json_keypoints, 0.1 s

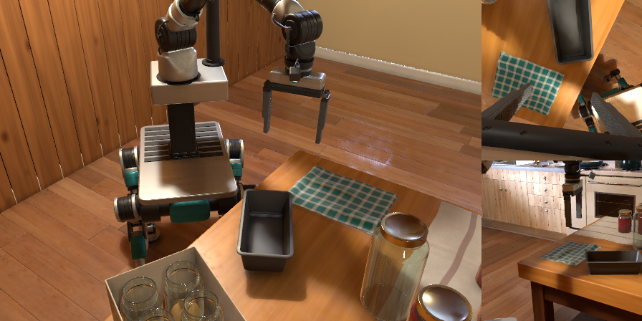R 568 265 974, 0 -1 -100, -51 -86 1, 128. Camera 1534 -47 1540, -82 15 -55, 17 98 1
{"arm": {"points": [568.6, 266.1, 1094.3, 606.3, 328.7, 973.7, 530.1, 201.8, 974.9]}}

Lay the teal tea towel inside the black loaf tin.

{"arm": {"points": [574.3, 327.7, 1057.6, 618.5, 387.1, 937.6, 529.5, 268.9, 937.6]}}
